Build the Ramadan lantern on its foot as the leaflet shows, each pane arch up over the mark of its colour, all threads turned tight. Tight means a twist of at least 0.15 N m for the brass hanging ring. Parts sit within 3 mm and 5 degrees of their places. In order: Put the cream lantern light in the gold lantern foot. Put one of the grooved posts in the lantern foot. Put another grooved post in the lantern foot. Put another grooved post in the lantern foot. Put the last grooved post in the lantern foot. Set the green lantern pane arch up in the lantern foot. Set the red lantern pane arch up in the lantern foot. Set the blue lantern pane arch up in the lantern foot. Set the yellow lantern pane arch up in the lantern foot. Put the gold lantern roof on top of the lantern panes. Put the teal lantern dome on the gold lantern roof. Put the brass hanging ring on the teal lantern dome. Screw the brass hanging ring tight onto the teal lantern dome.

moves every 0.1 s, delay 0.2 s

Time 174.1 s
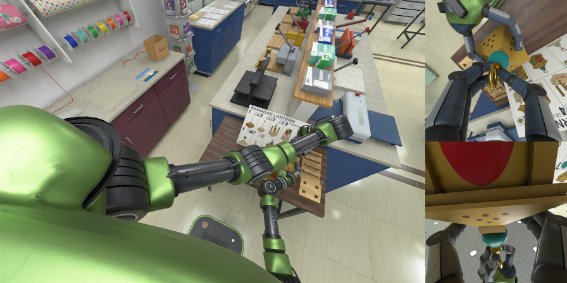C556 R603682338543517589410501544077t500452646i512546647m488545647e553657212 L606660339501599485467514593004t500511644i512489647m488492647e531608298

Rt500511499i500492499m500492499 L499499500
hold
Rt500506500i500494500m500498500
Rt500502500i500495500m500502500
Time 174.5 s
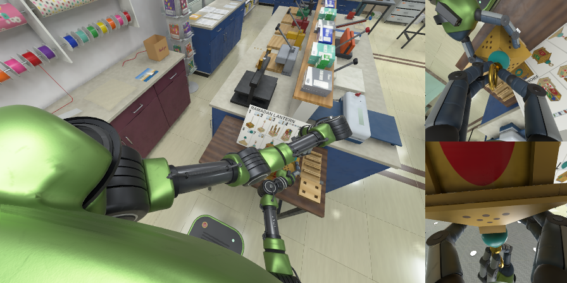C556 R603682338543517589410501544073t500454646i512546647m488542647e554657212 L606660339500599485480515597004t500511644i512489647m488492647e530611297

Rt500501500i500496500m500504500
Rt500499500i500497500m500504500 Lt500494497i500504498m500501499
Ri500498500 Lt500511501i500493500m500494499
Rm500503500 Lt500520505i500486504m500488503
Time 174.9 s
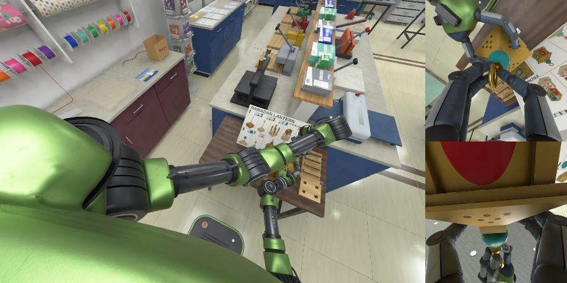C556 R603682338543517589410500544073t500454645i512547646m488541646e554657212 L606660339500599485480515597004t500511644i512489647m488491647e530611297

Ri500499500 Li500486503m500486504
Lt500520503i500486502m500486503
Rt500500501 Lt500517501i500489501m500488502
Rt500499500 Lt500516500i500490500m500490501
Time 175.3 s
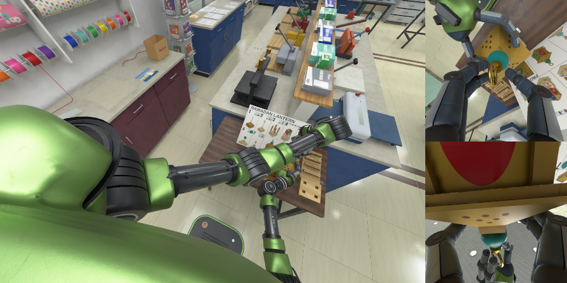C556 R603682338543517589410500544076t500452645i512546646m488544646e553657212 L606660339500599485480515597031t500527648i512477650m488482649e530611297

Rm500501500 Lt500514498i500491499m500490500
Rt500504499i500498500m500499500 Lt500513497i500492498m500491499
Rt500508500i500495500m500496500 Lt500510498i500491499m500491499
Rt500507500 Li500490499m500490499
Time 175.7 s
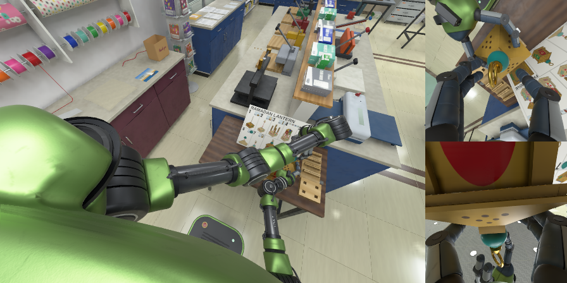C556 R603682338543517589410500544078t500451646i512546646m488544646e553657212 L606660339500599485480515597062t500546648i512465650m488469651e530611297

Lt500503499i500489499m500490499
Rt500503500i500496500m500499500 Li500490498m500490498
Rt500502500m500501500 Li500490498m500490498
Ri500497500 Lm500490498
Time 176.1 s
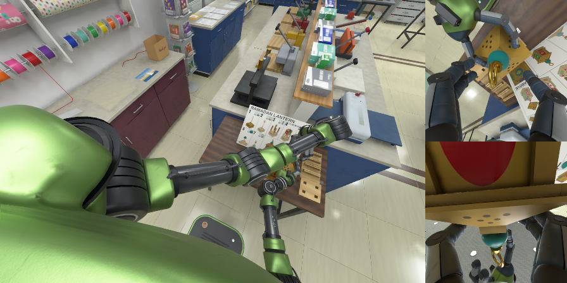C556 R603682338543517589410500544074t500453645i512547646m488541646e553657212 L606660339500599485480515597085t500556646i512453649m488456649e530611297

Rt500501500m500502500 L499498495502500500500t500502500i500495499m500491499
L499495485506500500500m500494499
L501492475510500500500t500501500
Ri500498500m500501500 L505490470512500500500
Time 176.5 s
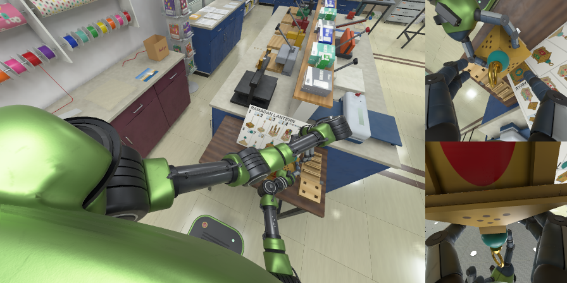C556 R603682338543517589410500544075t500452645i512547646m488542646e553657212 L606660339500599485480514597094t500557645i512445647m488446647e529611297

L510491472511500500500
L515494478i500499500
Rm500501500 L517497483
L515499483
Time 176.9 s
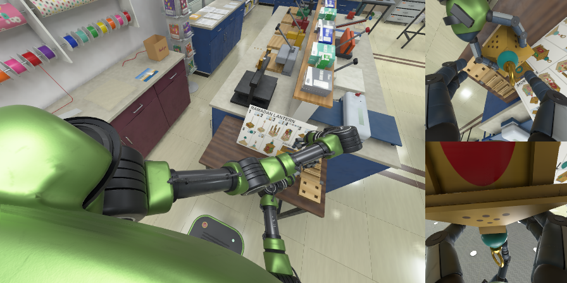C556 R603682338543517589410500544076t500452645i512547646m488543646e554657212 L608657331500600498480502598097t500558645i512444647m488443647e530615289

L508499480
L499499477
L490499477
L483499483t500498501
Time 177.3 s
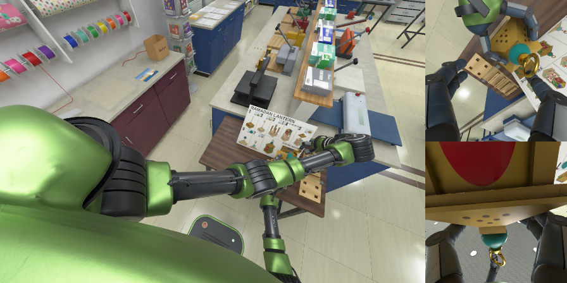C556 R603682338543517589410500544076t500452645i512547646m488543646e553657212 L612657326500600500480500598099t500559645i512443647m488443647e533611287

Rt500501500 L477500491
L476500501t500497501
L477500510
L483500518
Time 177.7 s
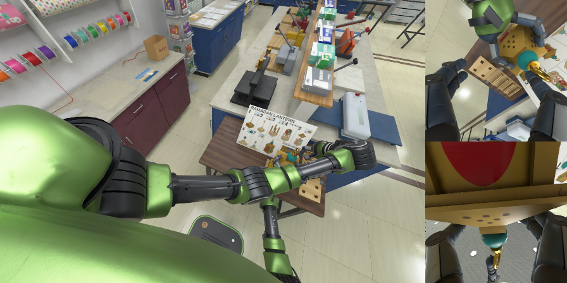C556 R603682338543517589410500544076t500452645i512547646m488543646e553657212 L609657320500600500480500598098t500558646i512443647m488443647e529617284

L492500522
L502500523t500503499
L511500520
L518499513t500504499
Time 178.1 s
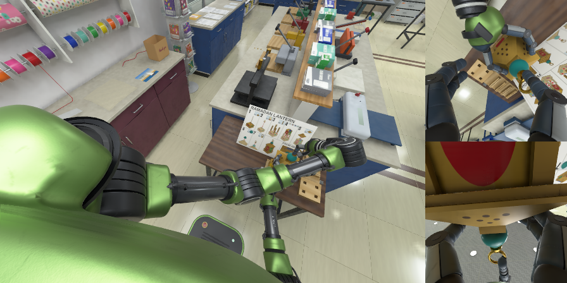C556 R603682338543517589410500544076t500452645i512547646m488543646e554657212 L604657324500600500480500598095t500555646i512443647m488443647e526622285

L521499504
L521499494t500503500
L517499485t500501500
L509499479
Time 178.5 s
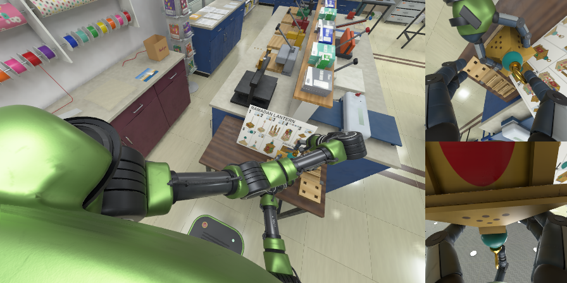C556 R603682338543517589410500544077t500452645i512547646m488543646e554657212 L608657329500600499480501598099t500559645i512443647m488443647e530615288

L500499477t500498500
L490499478t500497500
L483499483
L477500491t500496501
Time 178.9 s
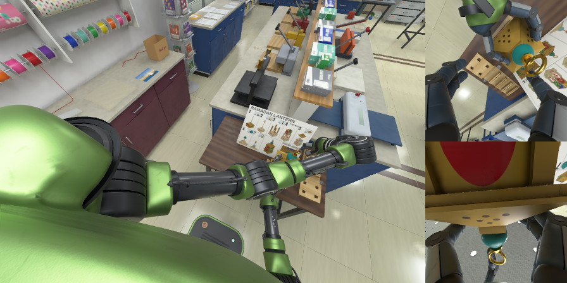C556 R603682338543517589410500544077t500452645i512547646m488543646e553657212 L612657323500600500480500598101t500561645i512443647m488443647e532613285

L476499500
L477500509
L483500517t500499500
L491501523t500501500
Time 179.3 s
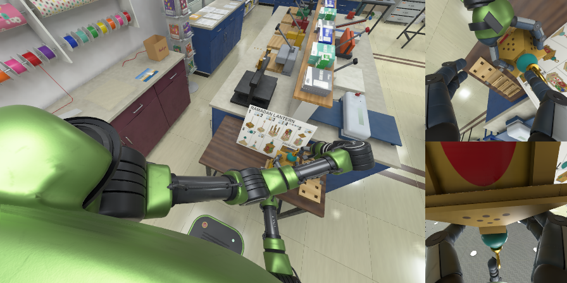C556 R603682338543517589410500543077t500452645i512547646m488543646e553657212 L606657321500600500481500598096t500556646i512443647m488443647e527621284

L501500524t500502499
L511500520t500503499
L518499513500500500500t500504499
L522499503
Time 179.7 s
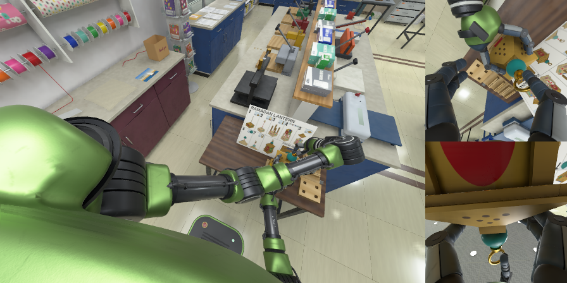C556 R603682338543517589410500544077t500452645i512547646m488543646e554657212 L604657326500600500480500598095t500555646i512443647m488443647e526621286

L521499494t500503500
L517499485
L509499480
L500499477t500498500
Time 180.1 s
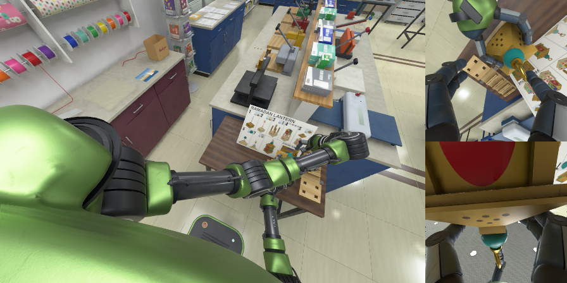C556 R603682338543517589410500544077t500452645i512547646m488543646e553657212 L610658329499600500480500598100t500560645i512443647m488443647e531613288

L491499478
L483499483t500496501
L477499491
L475499500t500496501
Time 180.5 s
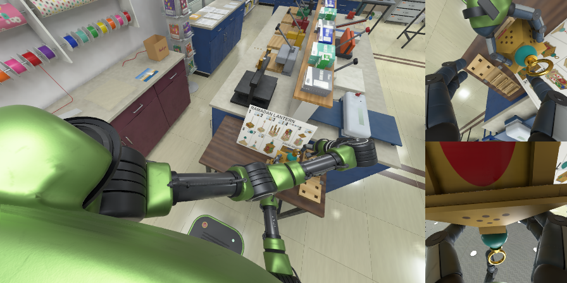C556 R603682338543517589410500544077t500452645i512547646m488543646e553657212 L612657322500600500480500598101t500561645i512443647m488443647e532613285

L477500509
L483500517
L491501522
L502500524t500502500
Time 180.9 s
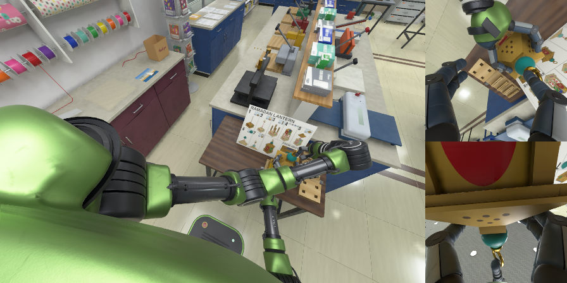C556 R603682338543517589410500543077t500452645i512547646m488543646e553657212 L605657322500600500481500598095t500555646i512443647m488443647e526622285

L511500520t500503499
L518499513t500504499
L521499504
L521499494
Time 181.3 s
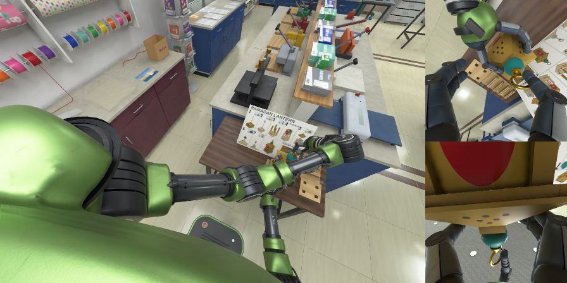C556 R603682338543517589410500544077t500452645i512547646m488543646e554657212 L605658328500600500480500598095t500556646i512443647m488443647e528619287

L517499486t500501500
L509499479
L500499477
L491499478t500498501
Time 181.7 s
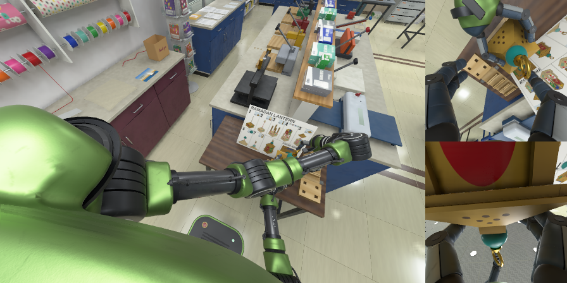C556 R603682338543517589410500544077t500452645i512547646m488543646e553657212 L612658327499600500480500598100t500560645i512443647m488443647e532612287

L483499483t500497501
L478500490t500496501
L476500499
L477500509t500497500
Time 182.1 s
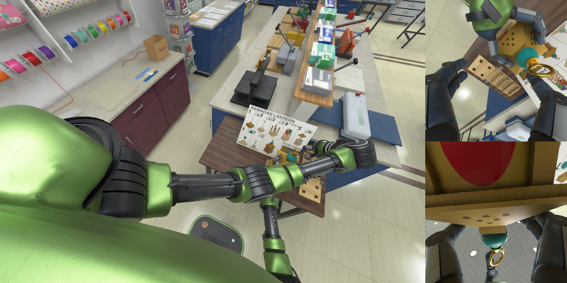C556 R603682338543517589410500544077t500452645i512547646m488543646e553657212 L610657321500600500480500598100t500560645i512443647m488443647e529617284

L483500517
L491500523
L501500524t500502500
L510500521t500503499
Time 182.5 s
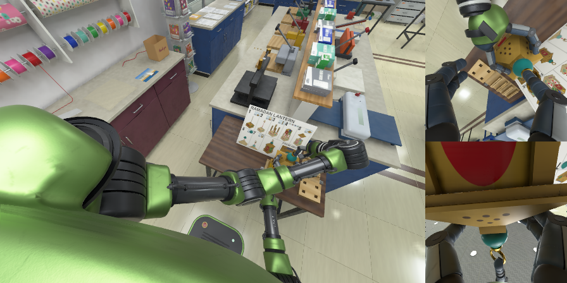C556 R603682338543517589410500543077t500452645i512547646m488543646e553657212 L604658322500600500481500598095t500555646i512443647m488443647e526622285

L515499515500499500500t500504499
L511499510499496499500t500504499
L505498508499491499500
L499498509498486498500
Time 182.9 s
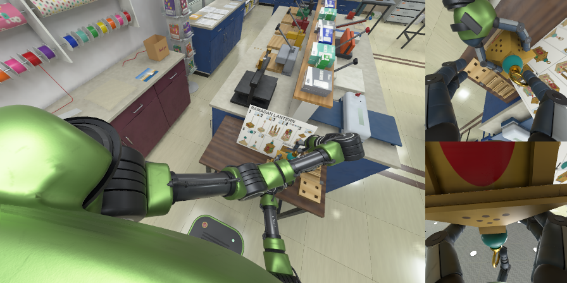C556 R603682338543517589410500544077t500452645i512547646m488543646e554657212 L606658329499600500480500598096t500557645i512443647m488443647e529617288

L496498511497481498500
L496498513496478497500t500499501
L496498514495477497500
L496498513495476497500
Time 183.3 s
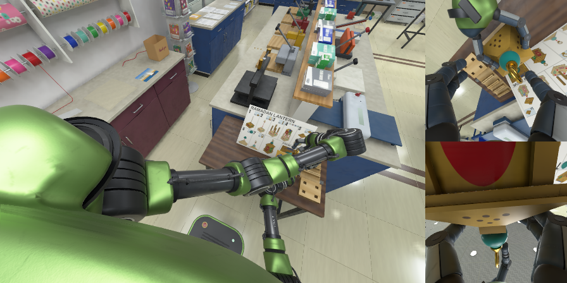C556 R603682338543517589410500544077t500452645i512547646m488543646e553657212 L608658332501600498467502594099t500559645i512443647m488443647e531613290

L496498513495477497500
L495498513496477497500
L496498511496480498500
L496498509497484498500
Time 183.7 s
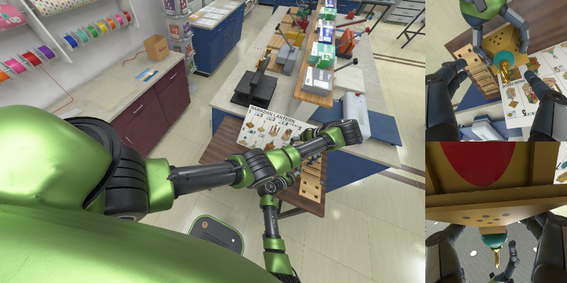C556 R603682338543517589410500544077t500452645i512547646m488543646e553657212 L607657336506600493444509582098t500558646i512443647m488443647e533607295

L497499506497489499500
hold
hold
L498499500500499500500
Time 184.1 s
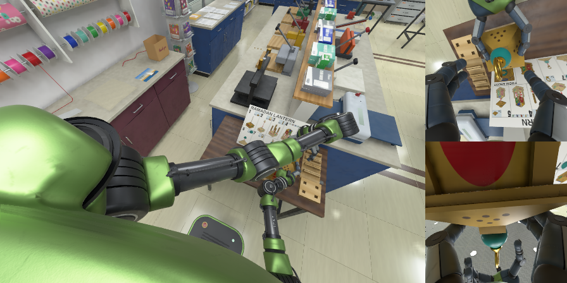C556 R603682338543517589410500544077t500452645i512547646m488543646e553657212 L606657339510599491428514568098t500558646i512443647m488443647e534602299

hold
hold
L498499499t500496500i500506500m500505500
Lt500476500i500521501m500521501
Lt500472501
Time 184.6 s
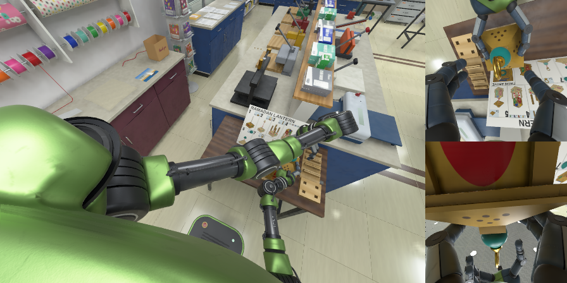C556 R603682338543517589410500544077t500452645i512547646m488543646e553657212 L606657340510599490427514567096t500557646i512444647m488444647e534602300

Lt500475501i500518501m500518501
Lt500479499i500516500m500516500
Lt500483499i500515500m500515500
Li500515499m500515499
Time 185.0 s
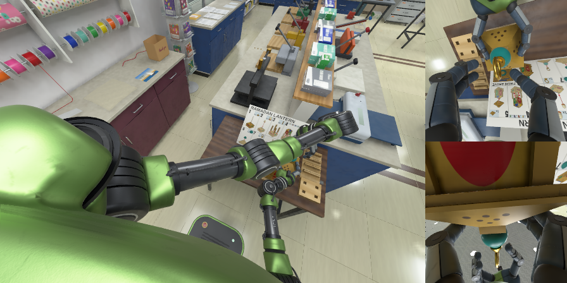C556 R603682338543517589410500544077t500452645i512547646m488543646e553657212 L606657340510599490427514567048t500530647i512465648m488464648e534602299

Li500514499m500514499
Li500509499
hold
Lt500500499
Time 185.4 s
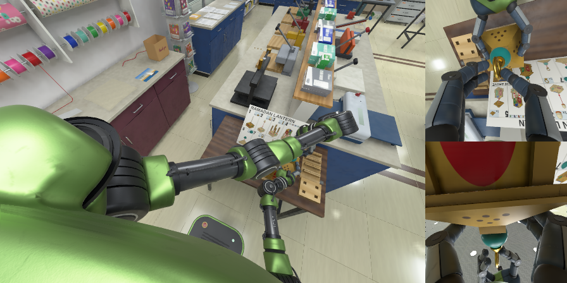C556 R603682338543517589410500544077t500452645i512547646m488543646e553657212 L606657340510599490427514567017t500516646i512482647m488482647e534602299

hold
Lt500500499
hold
L498499500500504500500t500496501i500506500m500505500
L498499500500511499500
L498500499500518499500t500500499i500501500m500501500
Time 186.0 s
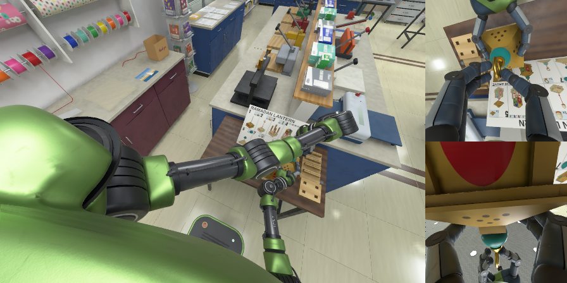C556 R603682338543517589410500544077t500452645i512547646m488543646e553657212 L606657340510599490427514567014t500516645i512485647m488485647e534602299

L498500499500522499500t500495497i500504498m500504498
L499500498501523500500t500496500i500501500m500502500
L499499498501524500500t500495500i500501500
L500499498501524500500t500495497i500505498m500504498
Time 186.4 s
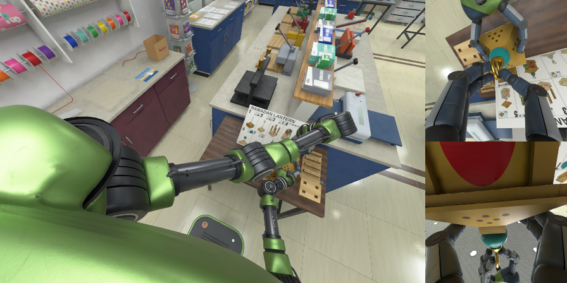C556 R603682338543517589410500544077t500452645i512547646m488543646e554657212 L606657340508599488441514580007t500514645i512490646m488490646e532605299

L500499498500524500500t500490494i500509496m500508496
L500499498500524500500t500496497i500505498m500504498
L499499499500524499500t500497499i500503499
L499498499500524499500t500497499i500503499m500504499
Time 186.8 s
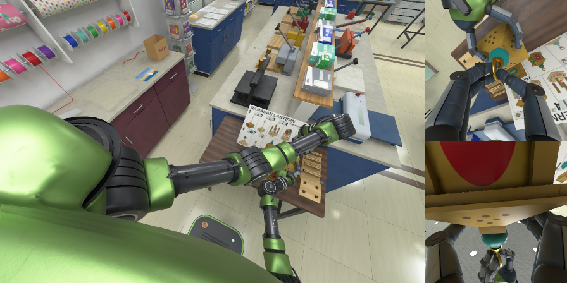C556 R603682338543517589410500544077t500452645i512547646m488543646e553657212 L606657339505599487465514592000t500508643i512495645m488494644e531609297

L499499499500524499500t500494498i500505498
L499499499500523500500m500505498
L499499498500523500500t500495498
L499498498500524500500t500497499i500503499m500504499
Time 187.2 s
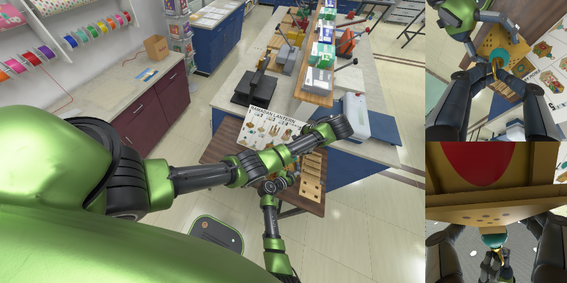C556 R603682338543517589410500544077t500452645i512547646m488543646e553657212 L606657339501599486491514599000t500507643i512495645m488494645e528613297

L499498498500524499500t500498499m500503499
L499498499500524499500t500498500i500502500
L499499499500524499500t500499500m500502500
L499499499500524500500
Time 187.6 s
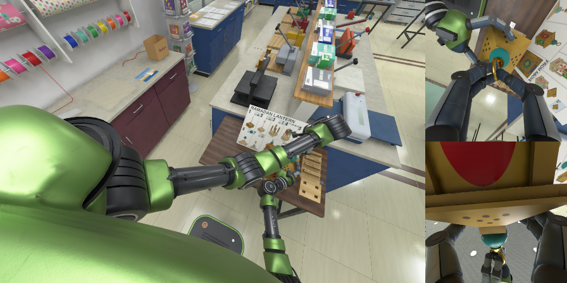C556 R603682338543517589410500544077t500452645i512547646m488543646e553657212 L606657338498599486517514598000t500508643i512495645m488495645e527616296

L498499498500524500500
L498499498500524500500i500502499m500501499
L498499498500524500500t500500501
L498499499500524500500i500501500m500499500
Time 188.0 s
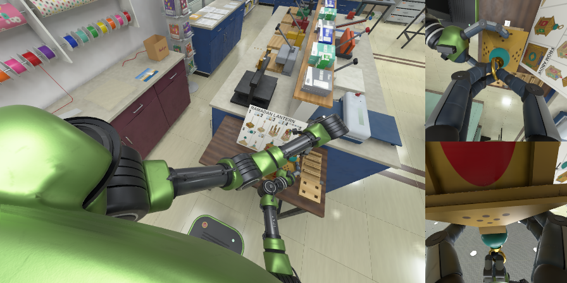C556 R603682338543517589410500544077t500452645i512547646m488543646e553657212 L606657338494599487542514590000t500508644i512494646m488495646e525618296

L498499499500524500500t500501501
L498500498500524499500i500498500m500497501
L497500498500524499500
L497500499500520499500
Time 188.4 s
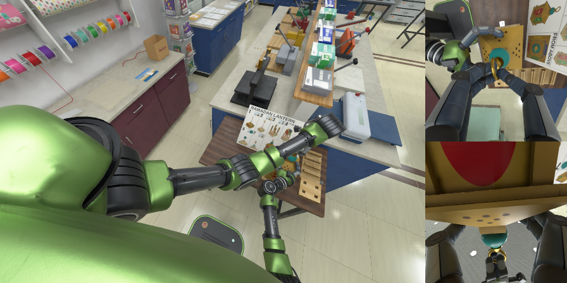C556 R603682338543517589410500544077t500452645i512547646m488543646e553657212 L606657338491599490564514575000t500510645i512493646m488494645e523620296

L498500499500513500500i500499500
hold
Lt500501500
Lm500499500
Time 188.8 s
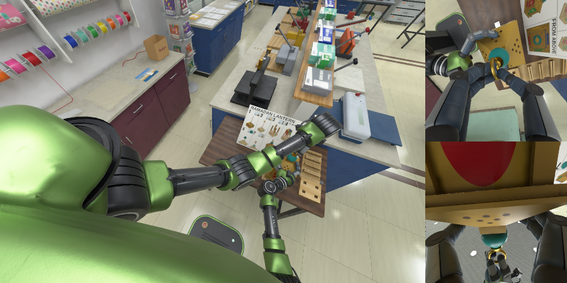C556 R603682338543517589410500544077t500452645i512547646m488543646e553657212 L606657338490599492578513561001t500510645i512492646m488492646e522622297

Li500502500m500501500
Lt500498500i500504500m500503500
Lt500496499i500505499m500505499
L498500500t500508500i500490500m500489501
Lt500514499i500491498m500489500
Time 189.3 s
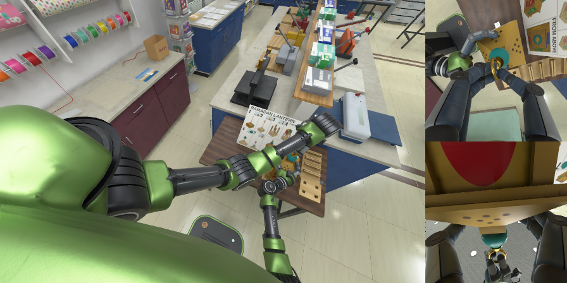C556 R603682338543517589410500544077t500452645i512547646m488543646e554657212 L606657338489599492579513560000t500510645i512493647m488494646e522621297

Lt500512499m500489501
Lt500508499i500491498
Lt500499500i500492500
Lt500497501i500497502m500499500
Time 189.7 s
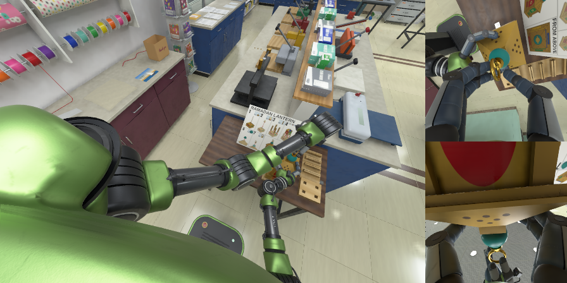C556 R603682338543517589410500544077t500452645i512547646m488543646e553657212 L606657338489599492579514560020t500522644i512485645m488484646e522621297

Li500501502
Lt500498501
hold
hold
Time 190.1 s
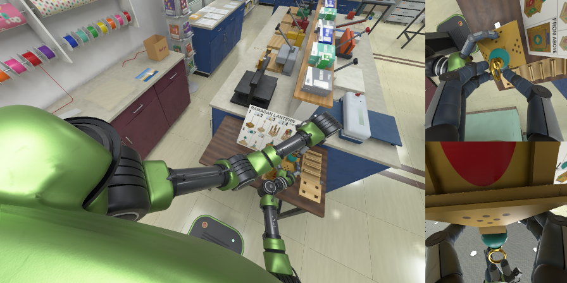C556 R603682338543517589410500544077t500452645i512547646m488543646e553657212 L606657338489599492579514560020t500519645i512481646m488482647e522621297

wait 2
R499500499 L499499499 B500501500
R500500498500499500500 L500499498 B501502499
R501500497 L500499498 B501504498
R501501497 L501499497500499500500 B502506498
R502501496 L502499496 B502507498
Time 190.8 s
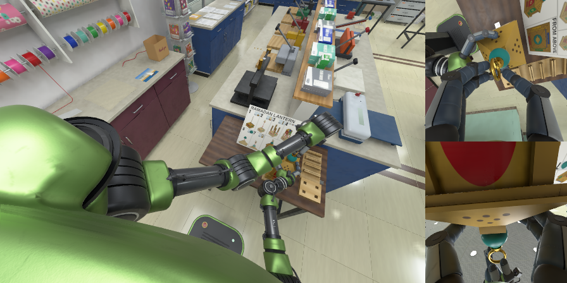C556 R603682338543517589410500543077t500452645i512547646m488543646e553657212 L606657337489599492579514560020t500519645i512482646m488482647e522621297

R503500495499499500500 L503499495 B503508497
R504500494 L504499495 B503510496
R505500493 L505499494500499500500 B504512496
R506501493500499500500 L505499493 B505513496
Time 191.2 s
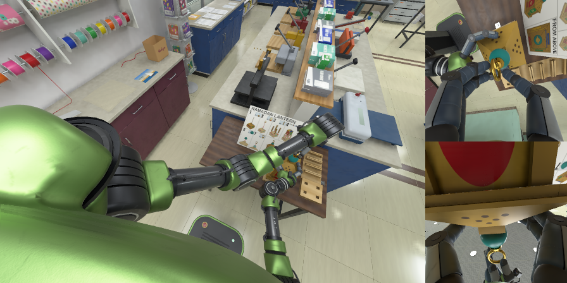C556 R604682337542517589409500542077t500451645i512546646m488543646e554657210 L607657336489599492578514561020t500519645i512482646m488482647e523621296

R506500492 L506500492 B505513495
R507500492500498500500 L507500492500499500500 B505514494
R507500491 L507500492500498500500 B505515494
R508501491500498500500 L508499491 B505516495
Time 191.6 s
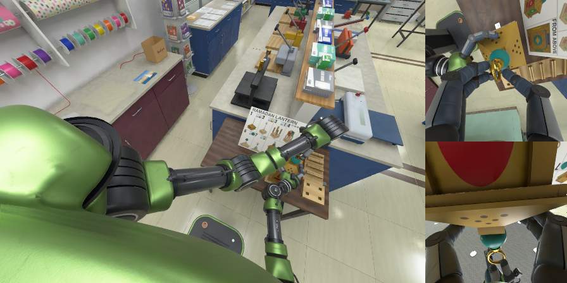C556 R607682334541517590409501541077t500450645i512546646m488543646e552657208 L610657334489599491578514562020t500519645i512482646m488482647e525619295

R508500491 L508499491500498499500 B505516494
R508500491500498500500 L508499491 B506517494
R508500491t500504500 L508499491500498500500 B506517494
R509500491500498501500 L508499492 B506517494
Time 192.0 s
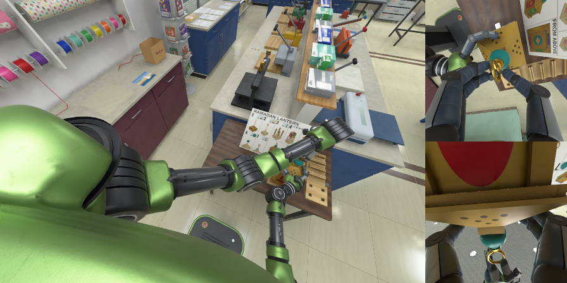C556 R610682332539517590408501540078t500450645i512546646m488543646e551656206 L613657331490599491576514563020t500519645i512482646m488482647e526617294

R508500491 L508499492500498500500 B505516494
R508500491500498500500 L508498491 B505516494
R507500491500498500500 L508499491 B505515495
R507500492 L507499491500499500500 B505514495
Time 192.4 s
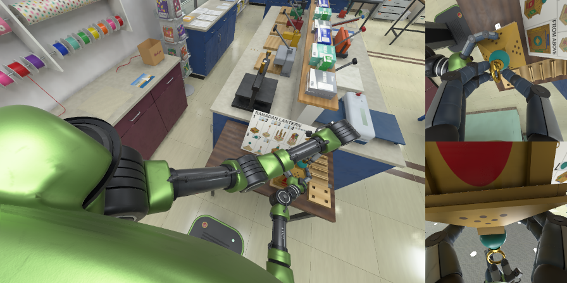C556 R613682329538517591408500538078t500450645i512546646m488543646e549656204 L616657328489599491575514565020t500519645i512482646m488482647e528615293

R506500493 L507499493 B505513495
R506500493500499500500 L507499493500498500500 B505513495
R505500493 L506499494 B504512496
R505500494500498500500 L505499494 B503510496
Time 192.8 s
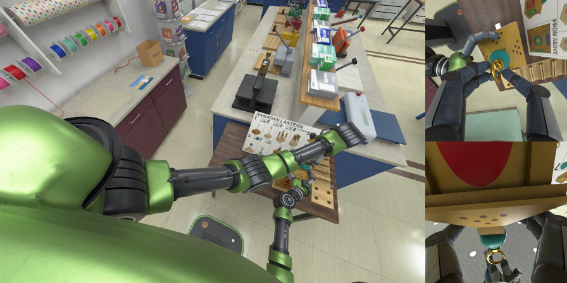C556 R616682327536517591407501537078t500450645i512546646m488543646e549656203 L619657326489599491574514565020t500519645i512482646m488482647e530613292

R503500495 L504499495500499499500 B503508497
R503500495 L503499495 B503507497
R502501496 L502500496 B502506498
R501500498 L501500497 B501504498
